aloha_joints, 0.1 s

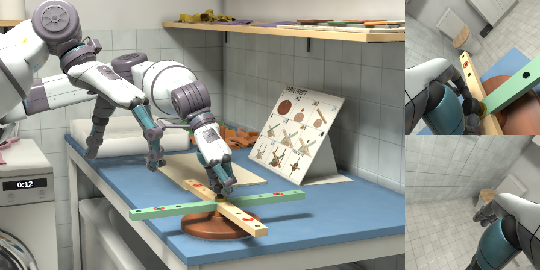R joints 133 84 -64 104 72 -96 43, 640 -609 291, 1 0 -100, 87 -49 0, 119, tips 21 -14 152, 30 130 154, 6 130 155. L joints 139 19 -99 89 85 -49 4, 825 -156 94, 24 10 -97, -40 92 0, 17, tips 24 -32 133, 26 -83 135, 9 -56 79. Torso joints 288. Camera 795 -1773 547, -1 98 -19, 100 1 -1
[2.421, 0.328, -1.734, 1.551, 1.479, -0.856, 0.069, 0.14, 0.024, -0.032, 0.133, 0.026, -0.083, 0.135, 0.009, -0.056, 0.079, 2.328, 1.472, -1.112, 1.820, 1.251, -1.683, 0.743, 1.00, 0.021, -0.014, 0.152, 0.030, 0.130, 0.154, 0.006, 0.130, 0.155, 0.288]

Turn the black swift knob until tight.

[2.349, 0.337, -1.642, 1.477, 1.711, -0.875, -0.403, 0.01, 0.025, -0.039, 0.131, 0.028, -0.074, 0.132, 0.009, -0.056, 0.079, 2.346, 1.474, -1.130, 1.820, 1.253, -1.682, 0.742, 1.00, 0.021, -0.014, 0.152, 0.030, 0.130, 0.154, 0.006, 0.130, 0.155, 0.287]
